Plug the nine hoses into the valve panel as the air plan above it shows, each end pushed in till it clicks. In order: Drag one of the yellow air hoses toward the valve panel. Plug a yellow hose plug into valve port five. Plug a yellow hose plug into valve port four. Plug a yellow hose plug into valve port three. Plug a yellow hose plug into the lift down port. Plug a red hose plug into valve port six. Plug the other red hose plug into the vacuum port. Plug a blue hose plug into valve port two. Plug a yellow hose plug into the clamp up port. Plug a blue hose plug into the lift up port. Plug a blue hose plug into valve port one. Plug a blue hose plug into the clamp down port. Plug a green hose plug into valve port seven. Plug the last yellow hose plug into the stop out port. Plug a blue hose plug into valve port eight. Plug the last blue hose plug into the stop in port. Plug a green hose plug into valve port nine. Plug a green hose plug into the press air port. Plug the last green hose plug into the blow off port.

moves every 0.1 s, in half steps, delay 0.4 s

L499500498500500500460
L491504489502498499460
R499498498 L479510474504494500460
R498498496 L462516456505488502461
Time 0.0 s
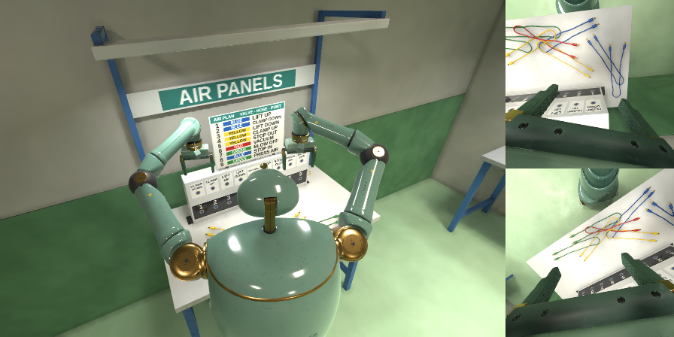C533 R546645480500600501401500489110e603612442 L437653488500600501401500488110e405621426

L446524439507482501500
L436530428509480500500
L434532425508480503500
L432532424508480503500
L434532425508480503500
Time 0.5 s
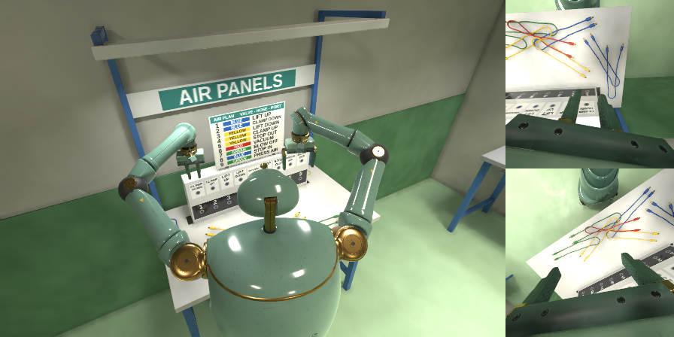C533 R546645480500600501401500489110e603612442 L431656481499600504402500481031e398623421

L432534424509478505500
L432534424509478505500
L433532425507480506500
L433532425507480506500
L432534424507478506500
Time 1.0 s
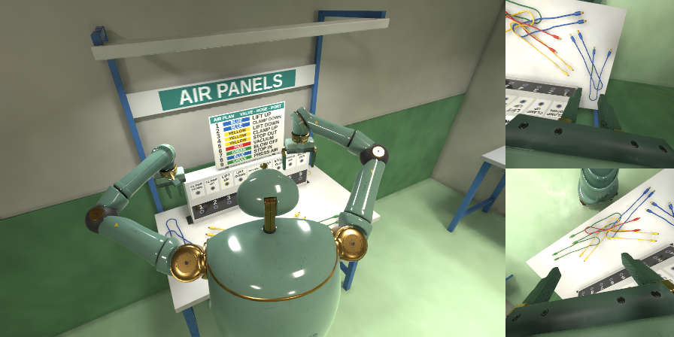C533 R546645480500600501401500489110e603612442 L414664463496599513406501465031e379633397

L432534424507478506500
L435530431505480506500
L443528438505482506500
L455522450504486505500e514538441
L469514466502490504500e511518457
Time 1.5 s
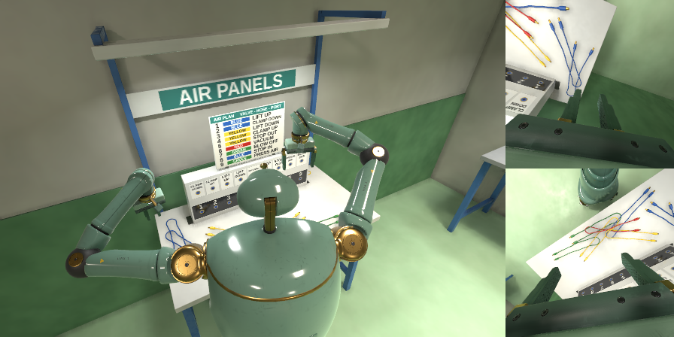C533 R546645480500600501401500489110e603612442 L393675440487597521417501445031e372651372

L482508480e506510475
L492502493499498503500e502500490
Le500498500
hold
hold
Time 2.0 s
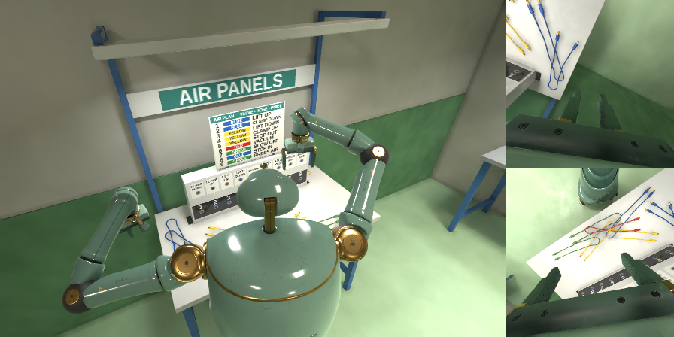C533 R546645480500600501401500489110e603612442 L380681427480595523425501434031e374666354

hold
R500504500 L499504498e501490493
R501516502e501508497 L499516498e503478479
R501532502e502522499 L500532500499500498500e507476472
R501544502e504536505 L501542502e512480473
R501552502e507546510 L501550502500500500500e515480471
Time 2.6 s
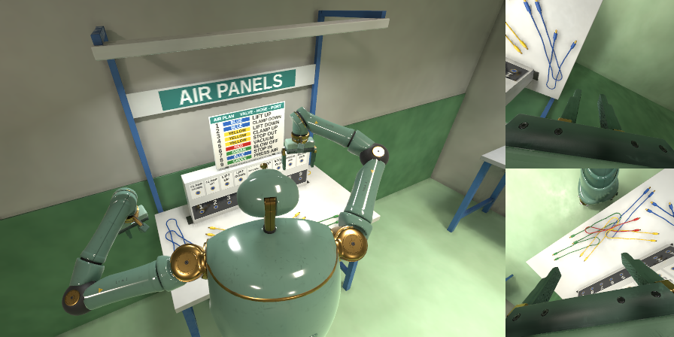C533 R546645480500600501401500489110e603612442 L380681426479595523425500434031e375666353

R500546500e505544511 L502548499e516486477
R502538499498500501500e504538509 L501538497e517492484
R501536497e503536507 L499534498e517490485
R500536500e504538509 L499536498e521488488
R500534500e503538507 L501536497500498500500e524486489
